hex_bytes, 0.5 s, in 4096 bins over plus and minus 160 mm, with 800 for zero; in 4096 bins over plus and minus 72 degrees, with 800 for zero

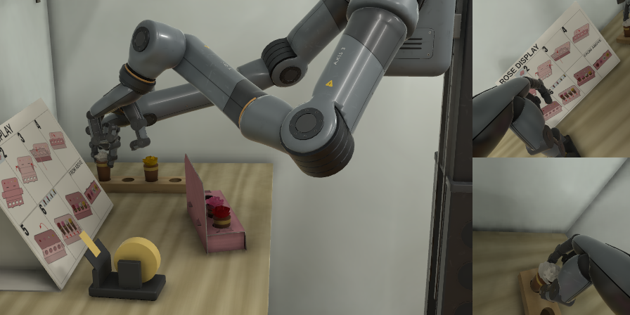R -337 541 1717, -11 99 -7, -66 -2 75, 18, tips 16 21 123, 25 68 124, 6 44 72, -13 40 64. L -221 383 1266, 8 100 -2, 97 -8 -24, 28, tips 18 -16 108, 27 -77 109, 6 -44 75, -13 -40 67. Base. Camera 618, 0 30 95, 100 1 0

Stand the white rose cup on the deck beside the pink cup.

7846D42E08017F77F2F758008008007FF7F38048008017C37FF80D7C3800800800800800800B49800800800800800800800800800800800800800800800
